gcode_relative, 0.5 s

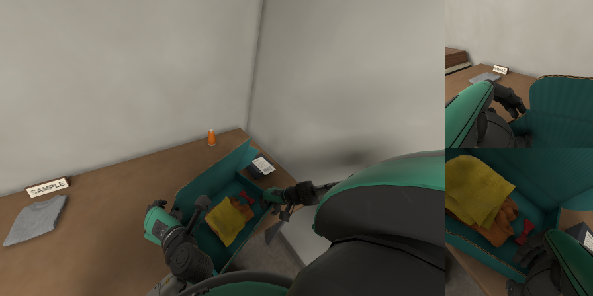R 261 -347 71, -11 -4 -99, 94 32 -12, 27, tips 15 26 124, 21 67 125, 4 68 125, -12 69 122, -27 71 110. L 346 13 245, 63 -22 -75, -59 -76 -27, 31, tips 15 -24 124, 23 -69 125, 6 -70 125, -10 -40 66, -22 -39 60. Base. Head -26 41. Camera 78 -37 689, 67 -33 -66, -43 -90 0

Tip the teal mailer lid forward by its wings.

T1 G91 G1 X1.3 Y0.6 Z-20.1 A-0.5 B0.7 C0.5 S27.9
T1 M100 (thumb) 0.0 -2.8 1.3
T1 M100 (index) 0.0 3.0 0.8
T1 M100 (middle) -1.0 0.2 -0.2
T2 G91 G1 X0.0 Y0.0 Z0.0 A0.0 B0.0 C0.0 S29.5
T2 M100 (thumb) -1.3 0.7 -0.6
T2 M100 (ring) -1.1 -0.2 0.0
